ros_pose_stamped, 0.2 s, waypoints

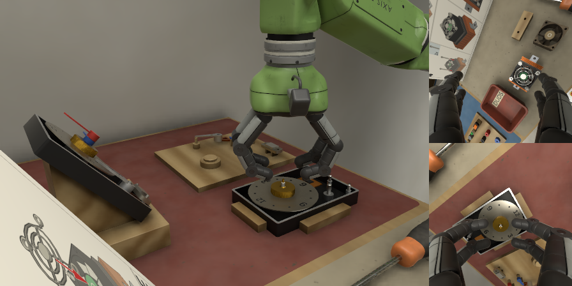R 485 -429 50, 0 0 -100, 59 -80 0, 35, tips 19 -26 131, 18 25 131, -18 25 130, -18 -25 131. L 611 -56 147, 39 -19 -90, -92 -10 -38, 126, tips 18 74 147, 18 -74 147, -18 -74 147, -18 74 147. Camera 887 -235 273, -74 -57 -37, -60 80 -3
right_pose: {position: {x: 0.4846, y: -0.4293, z: 0.0503}, orientation: {x: -0.950, y: -0.313, z: 0.001, w: 0.001}}
right_gripper: {position: 0.0345}
right_thumb: {thumb_x: 0.0188, thumb_y: -0.0255, thumb_z: 0.1308}
right_index: {index_x: 0.0184, index_y: 0.0250, index_z: 0.1306}
right_middle: {middle_x: -0.0184, middle_y: 0.0253, middle_z: 0.1302}
right_ring: {ring_x: -0.0184, ring_y: -0.0250, ring_z: 0.1305}
left_pose: {position: {x: 0.6107, y: -0.0565, z: 0.1473}, orientation: {x: -0.710, y: 0.668, z: -0.213, w: 0.069}}
left_gripper: {position: 0.1261}
left_thumb: {thumb_x: 0.0184, thumb_y: 0.0740, thumb_z: 0.1466}
left_index: {index_x: 0.0184, index_y: -0.0741, index_z: 0.1465}
left_middle: {middle_x: -0.0184, middle_y: -0.0741, middle_z: 0.1465}
left_ring: {ring_x: -0.0184, ring_y: 0.0741, ring_z: 0.1465}

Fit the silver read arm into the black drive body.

right_pose: {position: {x: 0.4843, y: -0.4293, z: 0.0501}, orientation: {x: -0.862, y: -0.507, z: 0.001, w: 0.001}}
right_index: {index_x: 0.0184, index_y: 0.0246, index_z: 0.1304}
right_middle: {middle_x: -0.0184, middle_y: 0.0254, middle_z: 0.1301}
right_ring: {ring_x: -0.0184, ring_y: -0.0247, ring_z: 0.1304}
left_pose: {position: {x: 0.6108, y: -0.0564, z: 0.1475}, orientation: {x: -0.710, y: 0.668, z: -0.213, w: 0.069}}
